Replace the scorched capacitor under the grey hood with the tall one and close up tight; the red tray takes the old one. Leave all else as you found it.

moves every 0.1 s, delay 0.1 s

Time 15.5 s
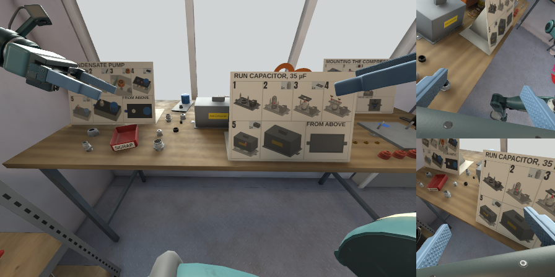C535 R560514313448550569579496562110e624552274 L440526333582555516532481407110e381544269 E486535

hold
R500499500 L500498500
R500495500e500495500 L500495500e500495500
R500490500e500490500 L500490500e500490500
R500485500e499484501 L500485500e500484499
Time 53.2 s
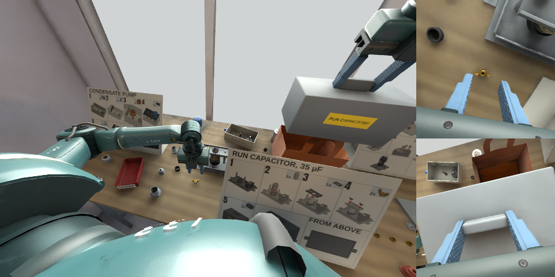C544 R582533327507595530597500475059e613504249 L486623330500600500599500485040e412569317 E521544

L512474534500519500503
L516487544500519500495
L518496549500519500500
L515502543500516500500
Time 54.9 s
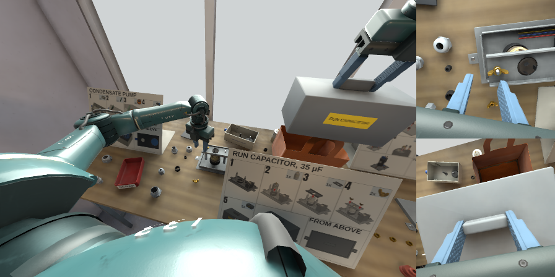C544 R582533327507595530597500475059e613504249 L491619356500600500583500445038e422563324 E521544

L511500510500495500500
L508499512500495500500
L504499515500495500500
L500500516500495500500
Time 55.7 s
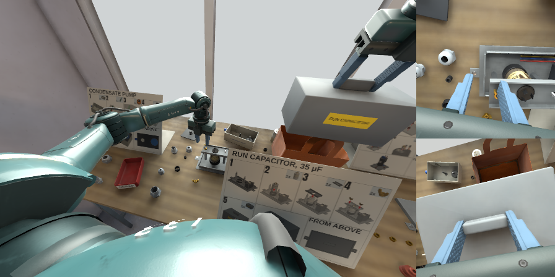C544 R582533327507595530597500475059e613504249 L491619365500600500590500457038e427563326 E521544

L486500488500495500500
L491500484500495500500
L495500482500496501500
L499500481499496500500
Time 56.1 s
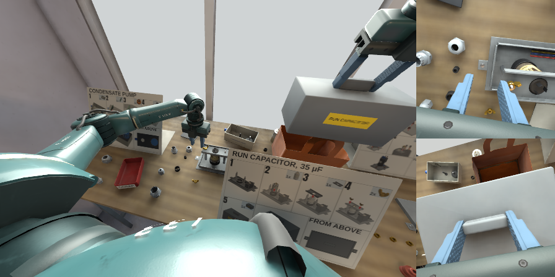C544 R582533327507595530597500475059e613504249 L486619360500600500593500464038e421563324 E521544

L507501484499495500500
L513501489499495500500
L518500496500496500500
L518500502500496500500
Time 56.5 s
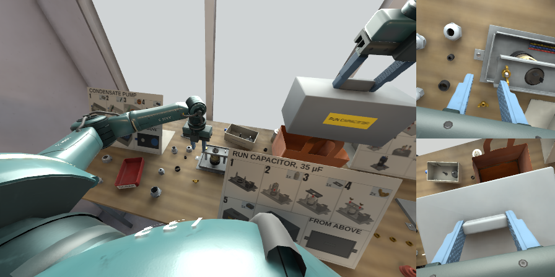C544 R582533327508595530597500475059e613504249 L489619355500600500596500471037e420564323 E521544

L514500508500496500500
L508500513500495500500
L504500517500495499500
L500500518500495499500
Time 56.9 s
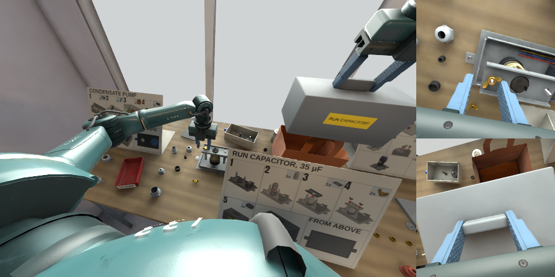C544 R582533327507595530597500475059e613504249 L494619358499600500597501477038e426565325 E521544

L493499514500495500500
L487499509500495500500
L482499502501495500500
L481500496501495500500
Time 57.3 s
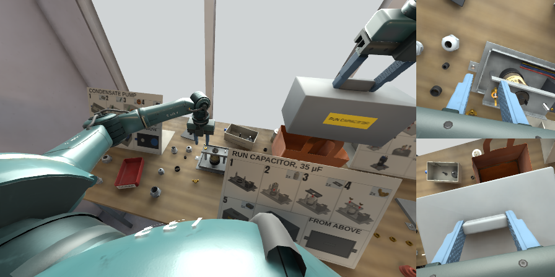C544 R582533327507595530597500475059e613504249 L491619363500600500599500484038e426564326 E521544

L485500489500495500500
L493500484499495500500
L498500482499496500500
L500500481500496501500
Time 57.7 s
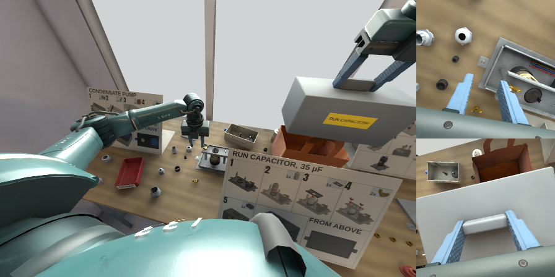C544 R582533327507595530597500475059e613504249 L486619359500600500600500492038e420564323 E521544

L506500483500496500500
L512500488500495500500
L518500494499495500500
L519500500499496500500
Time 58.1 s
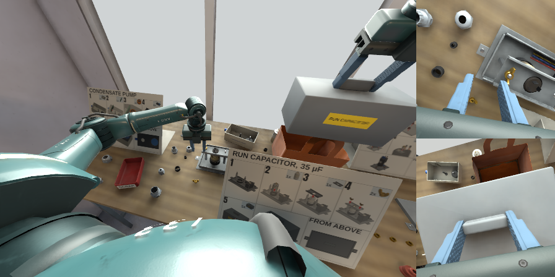C544 R582533327508595530597500475059e613504249 L489619353500600501600500499037e419565323 E521544

L514500507499496499500
L508500514500496500500
L502500517501495500500
L499500517501495500500
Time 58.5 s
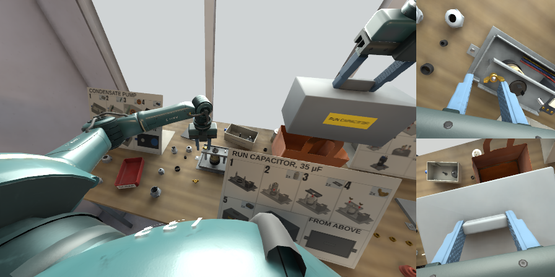C544 R582533327507595530597500475059e613504249 L494619356500600500600500505038e425566325 E521544

L493500515500495500500
L488500511500495500500
L483500504500495500500
L482500497501495500500
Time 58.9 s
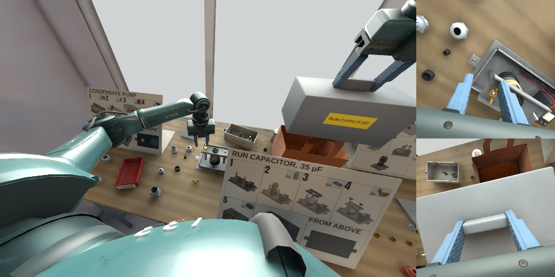C544 R582533327507595530597500475059e613504249 L490619362500600500599500512038e426565325 E521544

L486500490500495500500
L491500485500495500500
L497500488
hold
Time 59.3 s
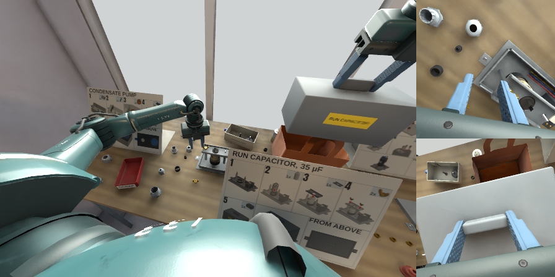C544 R582533327507595530597500475059e613504249 L486619358500600500598500520038e420566323 E521544

L500500498
hold
L500500497
L502500492499499500500
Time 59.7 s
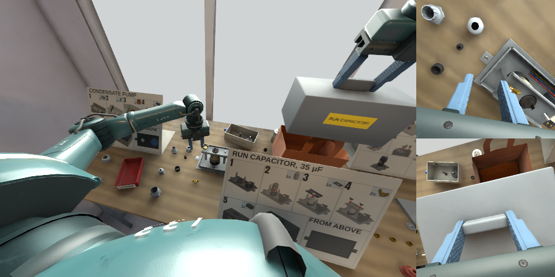C544 R582533327507595530597500475059e613504249 L486618357500600500598500520038e419566322 E521544

L504500486499497500500
L507500484500496500500
L511500486500495500500
L516500492500495500500
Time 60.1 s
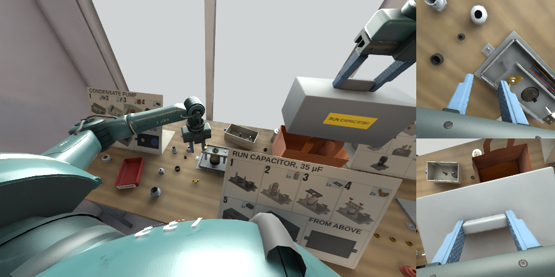C544 R582533327507595530597500475059e613504249 L488618352500600501597500525038e419566322 E521544

L518500500499496500500
L515500508499496500500
L510499514500496499500
L503499516501495499500
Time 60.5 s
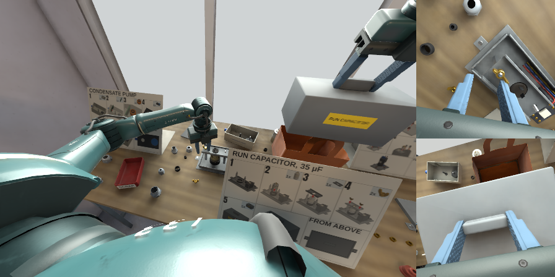C544 R582533327508595530597500475059e613504249 L494619353500600500595501531038e424568324 E521544

L497499516500495500500
L492500515500495500500
L489500513501495500500
L486500505501495500500
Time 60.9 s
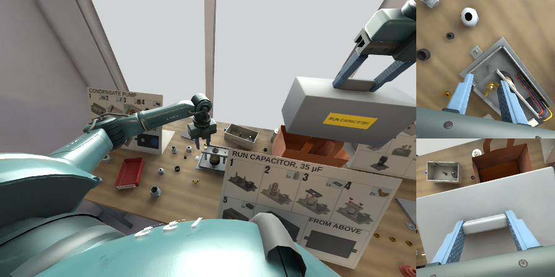C544 R582533327507595530597500475059e613504249 L492618359500600500593500538038e426567324 E521544

L483499497500495500500
L485500490500495500500
L489500485500495500500
L497500482499495500500
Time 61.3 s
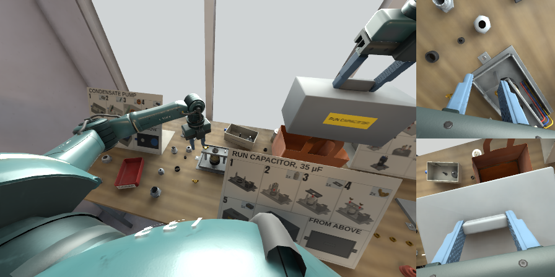C544 R582533327507595530597500475059e613504249 L487618357500600501589499545038e421567323 E521544

L505500483499495500500
L510500483499496501500
L512500484499496500500
L515500491500496500500
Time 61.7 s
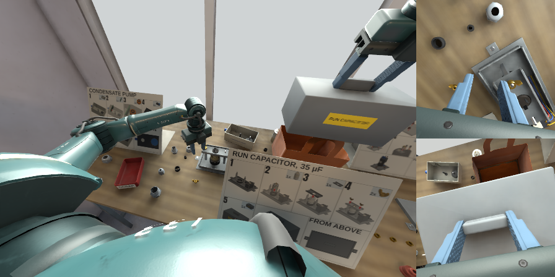C544 R582533327507595530597500475059e613504249 L489618351500600500586500551038e419568322 E521544

L517500501500495500500
L517500508500495500500
L513500513500496500500
L508500518500498499500
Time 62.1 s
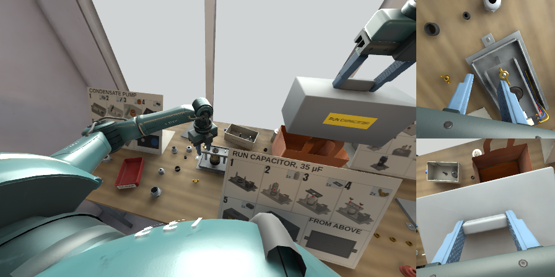C544 R582533327508595530597500475059e613504249 L495618351500600500582500557038e425569323 E521544

L502501519
L499500512
hold
hold
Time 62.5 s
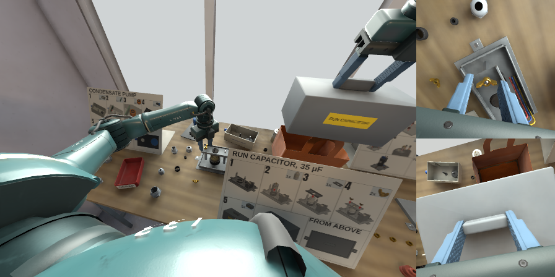C544 R582533327507595530597500475059e613504249 L496618357500600500581500558038e428568324 E521544

L500500500
L500500500500496500500
L500500500500478500500
L501500500500462500500
L501500500500469500500
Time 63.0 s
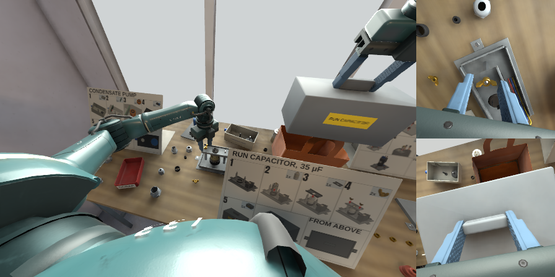C544 R582533327507595530597500475059e613504249 L496618358500600500573500568038e428569324 E521544

L500500500500487500462
hold
hold
L500500500
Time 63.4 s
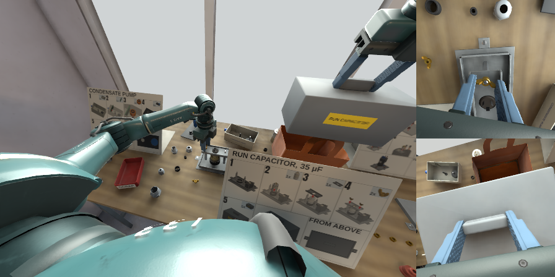C544 R582533327507595530597500475059e613504249 L496618357500600500552500585029e429570324 E521544

L500500500500497500500
L500500500500481500500
L500500500499467500500
L500498500499474500500
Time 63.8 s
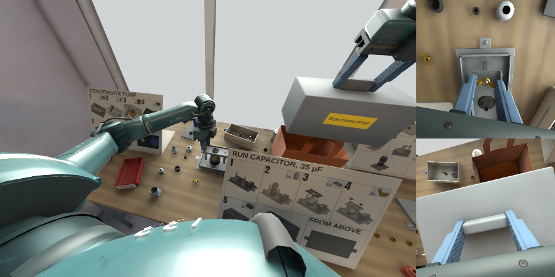C544 R582533327507595530597500475059e613504249 L496618358500600500542500591028e429570324 E521544

L500494500500489500500
L500489500
L500487500
L500488500
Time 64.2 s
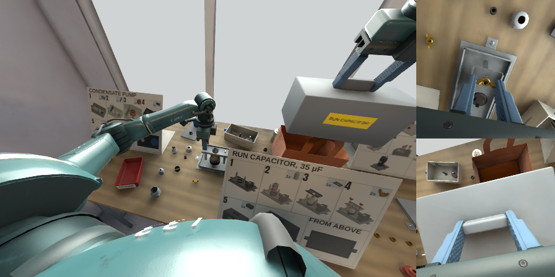C544 R582533327507595530597500475059e613504249 L496616357500600500520500598028e429571324 E521544

L500492500
L500496500
hold
hold
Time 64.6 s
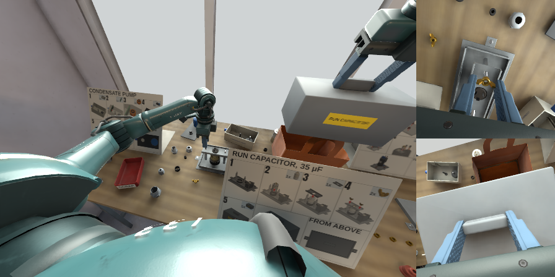C544 R582533327507595530597500475059e613504249 L496613358500600500520500598028e430569324 E521544

hold
L498500498500503500500
L496500496500506500500
L492500492500511500500
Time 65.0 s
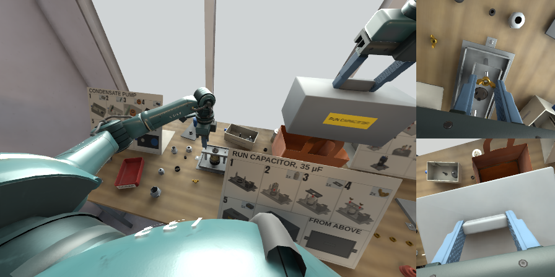C544 R582533327507595530597500475059e613504249 L496612357500600500523500597028e429569324 E521544

L490500489500515500500
L489500488500518500500
L489500487500519500500
L488500487500519500500
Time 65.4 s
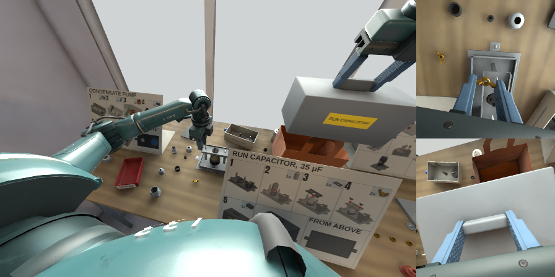C544 R582533327507595530597500475059e613504249 L491612353500600500544500590028e424569323 E521544

L488500487500519500500
L488500487500518500500
L488500487500518501500
L488500487500519501500
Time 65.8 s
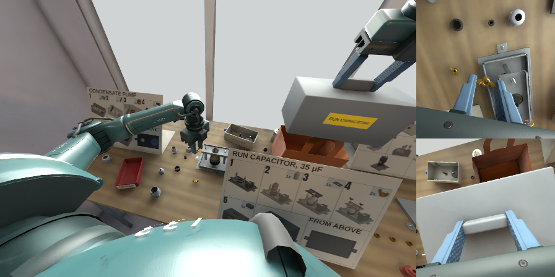C544 R582533327507595530597500475059e613504249 L486612347500600500566500575028e417568321 E521544

L488500487500519500500
L488500488500519500500
L488500487500519500500
L488500487499519500500
